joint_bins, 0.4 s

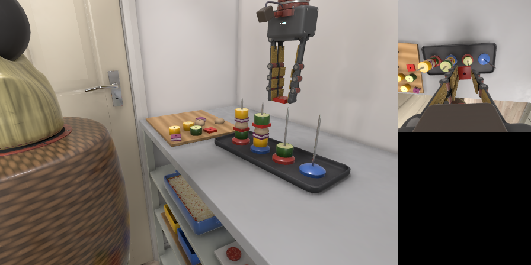R joints 31 12 27 92 1 49 -18, 515 -290 181, 1 1 -100, -25 -97 -1, 33. Torso joints 265. Camera -20 -510 279, 69 65 -33, 68 -74 -3

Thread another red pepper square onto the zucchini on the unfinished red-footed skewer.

130 130 128 125 128 128 126 60 128
